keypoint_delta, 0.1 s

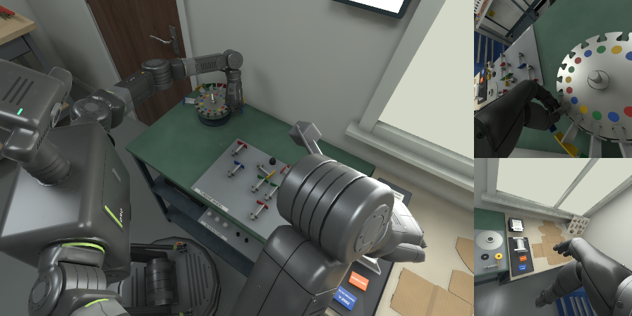R 176 402 141, 0 100 0, 98 0 22, 96, tips 15 -12 123, 21 106 124, 4 106 125, -13 107 122, -28 104 102. L -17 862 921, 25 94 24, 23 -30 92, 1, tips 14 -38 124, 23 -53 126, 6 -54 125, -10 -43 56, -22 -42 51. Base. Camera 943, -1 80 59, 100 1 0

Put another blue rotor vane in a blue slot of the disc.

R500500500 L499502500499502496501499505t501499500i500500500m500501500r500500500l500500500 B500500500
